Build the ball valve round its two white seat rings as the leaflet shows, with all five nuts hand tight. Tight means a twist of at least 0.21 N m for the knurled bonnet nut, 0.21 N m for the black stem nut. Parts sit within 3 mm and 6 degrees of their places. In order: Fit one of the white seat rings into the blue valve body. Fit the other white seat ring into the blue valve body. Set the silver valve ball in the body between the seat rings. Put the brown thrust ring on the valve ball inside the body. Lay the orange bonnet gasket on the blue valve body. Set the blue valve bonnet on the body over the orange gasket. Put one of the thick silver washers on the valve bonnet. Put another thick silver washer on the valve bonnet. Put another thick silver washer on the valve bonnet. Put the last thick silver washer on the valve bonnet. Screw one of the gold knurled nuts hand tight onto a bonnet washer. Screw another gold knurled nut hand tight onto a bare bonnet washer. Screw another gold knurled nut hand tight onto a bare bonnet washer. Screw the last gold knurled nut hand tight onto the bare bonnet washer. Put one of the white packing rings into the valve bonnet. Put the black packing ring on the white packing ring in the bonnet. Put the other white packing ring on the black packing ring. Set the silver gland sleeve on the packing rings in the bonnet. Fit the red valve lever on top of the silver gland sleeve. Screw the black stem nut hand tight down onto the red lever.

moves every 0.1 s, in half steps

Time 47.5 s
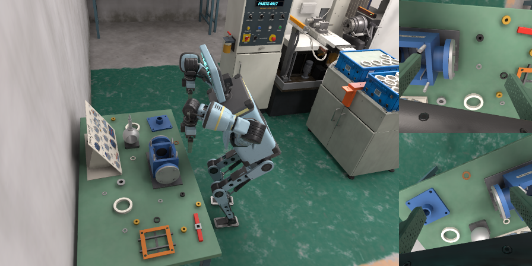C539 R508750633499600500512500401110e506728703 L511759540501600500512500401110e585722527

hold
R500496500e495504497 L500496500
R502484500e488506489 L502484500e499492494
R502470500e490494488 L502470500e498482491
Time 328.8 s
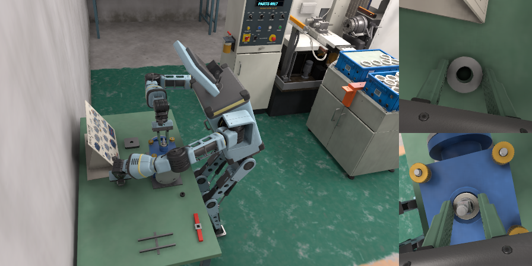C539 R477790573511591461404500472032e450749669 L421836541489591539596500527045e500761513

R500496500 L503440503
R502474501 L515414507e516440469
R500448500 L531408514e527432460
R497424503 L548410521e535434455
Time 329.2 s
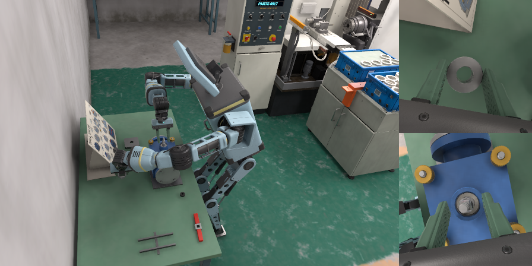C539 R476784574511591460404500472042e450746669 L424820543488591539596501528045e504749506

R494418513 L562422530e544440455
R477444541 L569426534503500499500e547444458
R459476569 L572428538e547446465
R450498585 L574434538e545452470
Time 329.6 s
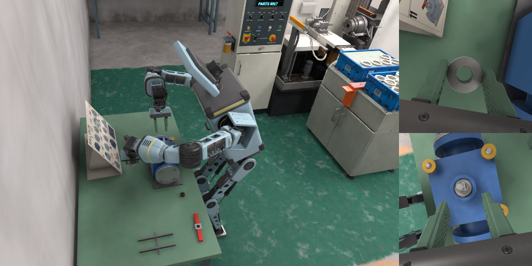C539 R473773580511591461404500472042e450741677 L437805548488591539596500528045e514736497

R450502585 L572428538e544454474
R453506584 L575430536e547454479
R453504584 L573430536
R452506585 L573432536
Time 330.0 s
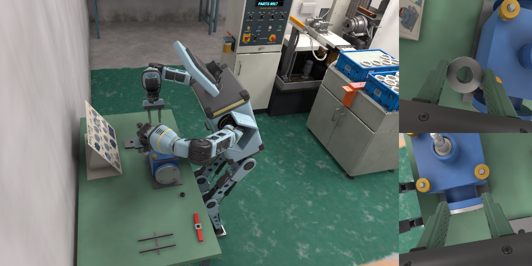C539 R461773601511591460404500472042e451744697 L455788557488591539596500528045e524726492

R453502582 L572428538
R458504573e522506564 L574430538
R467502557e520500550 L573432536
R481502532 L565436533
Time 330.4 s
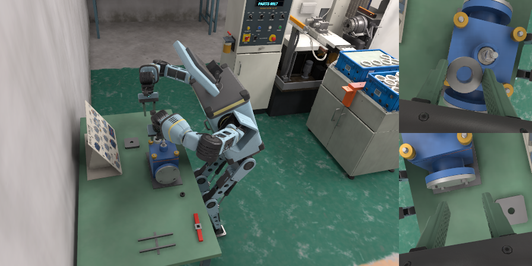C539 R452773616511591460404500472042e456746712 L469775564488591539596501528045e533718490

L554448528
L533470517
L511490504
hold
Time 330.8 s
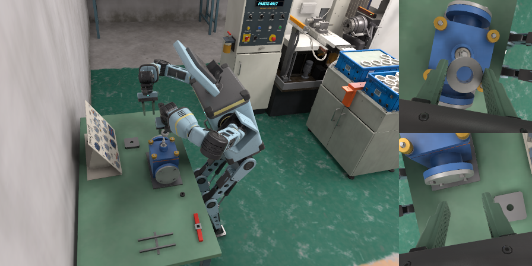C539 R451774618511591461404500472042e457746713 L479766569489591539596500528045e537715490

hold
R500500500
hold
L498508506
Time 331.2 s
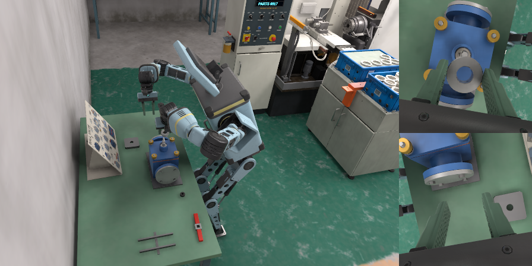C539 R451774618511591461404500472042e456746713 L478766569489591539596500528045e537715490

L496522513
L494536519
L493542523e478502510
L493540521e477502512
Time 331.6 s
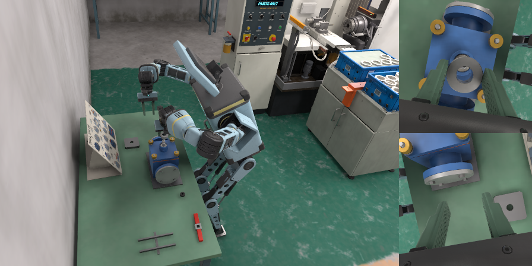C539 R451774618511591461404500472042e456746713 L477774573489591539596500528045e533716492

L494536519e478504510
L496526513e482504509
hold
L500508500
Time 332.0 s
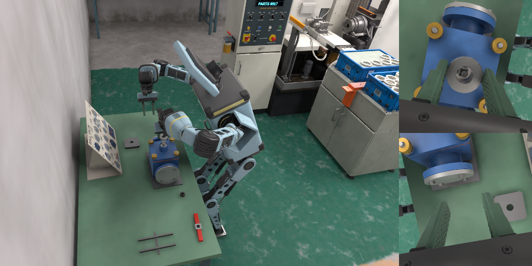C539 R451774618511591461404500472042e456747713 L476779576489591539596500528045e529716493

L500520500
L500532500
L500534500
L500534500
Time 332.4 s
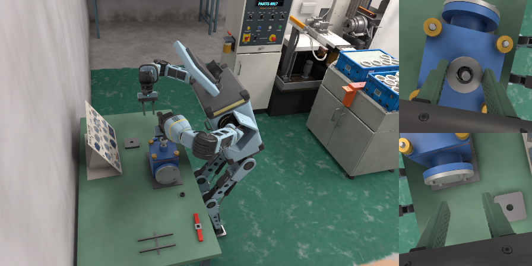C539 R451774618511591461404500472042e456746713 L476785576489591539596500528045e528719493

L500532500
L500524500
L500510500
hold
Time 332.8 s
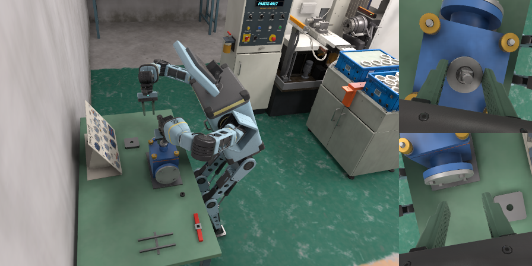C539 R451774618511591461404500472042e456746713 L476790576489591539596500528045e526721493

L501500498
hold
L500500500500500500510
hold
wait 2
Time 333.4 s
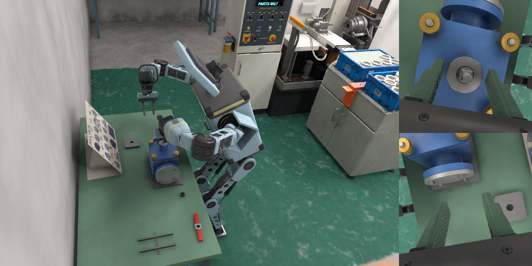C539 R451774618511591461404500472042e456746713 L476790576489591539596500528055e526721493

L500484500
L500456500e512478502
L506438489498500499500e523472499
L517438474496500499500e537478489
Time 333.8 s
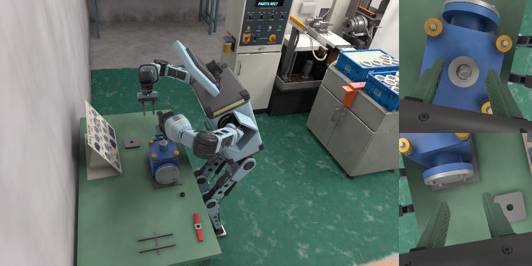C539 R451774618511591461404500472042e456746713 L477782575489592538596500528055e529717493

L528466452494502498493
L539510429492502498500
L546544416490502497500
L547552412489502496500
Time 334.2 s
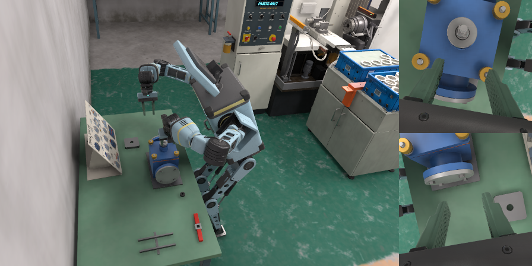C539 R451774618511591461404500472042e456746713 L485782560490594534596501527055e542721485

L547550412489502496500e572538466
L546548414488502498500e574540471
L546548414488502498500e574560473
L548550415489502496500
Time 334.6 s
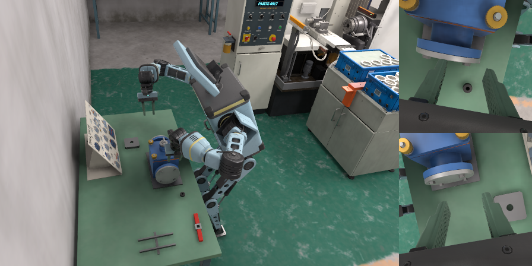C539 R451774618511591461404500472042e456746713 L495792541492596526597501525048e559732478

L547552412489502496500
L546550414489502496500
L546550414489502496500
L546548414490502499500
